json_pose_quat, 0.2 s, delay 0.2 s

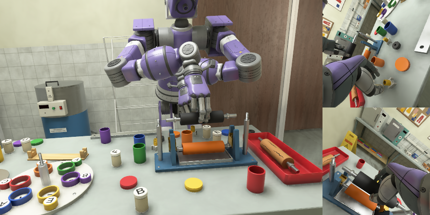R 532 -9 962, 0 0 -100, 100 1 0, 32, tips 16 23 124, 23 70 126, 5 70 126, -11 43 56. L 311 0 882, 10 39 -92, -93 36 5, 28, tips 15 -25 124, 24 -68 125, 6 -68 125, -10 -41 66. Base. Camera 1190 -167 1190, -96 4 -28, 6 100 -5
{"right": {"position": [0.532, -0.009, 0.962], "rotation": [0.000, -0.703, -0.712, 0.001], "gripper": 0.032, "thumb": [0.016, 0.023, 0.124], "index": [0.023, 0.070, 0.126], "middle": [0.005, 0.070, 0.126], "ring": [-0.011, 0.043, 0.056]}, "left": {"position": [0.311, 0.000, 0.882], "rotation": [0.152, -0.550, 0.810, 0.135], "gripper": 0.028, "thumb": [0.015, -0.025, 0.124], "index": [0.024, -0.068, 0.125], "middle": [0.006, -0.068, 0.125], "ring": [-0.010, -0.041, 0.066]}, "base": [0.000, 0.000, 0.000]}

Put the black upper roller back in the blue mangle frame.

{"right": {"position": [0.533, -0.004, 0.934], "rotation": [0.000, -0.706, -0.708, 0.001], "gripper": 0.017, "thumb": [0.020, 0.063, 0.107], "index": [0.021, 0.048, 0.118], "middle": [0.006, 0.049, 0.117], "ring": [-0.011, 0.044, 0.056]}, "left": {"thumb": [0.015, -0.026, 0.124]}}
